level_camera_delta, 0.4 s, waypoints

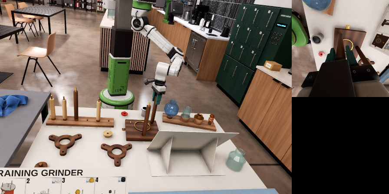R 157 609 1115, 0 100 0, 42 0 -91, 35. Base. Camera 818, 7 47 88, 99 -15 0

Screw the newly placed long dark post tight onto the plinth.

R500500500500477500465 B500500500
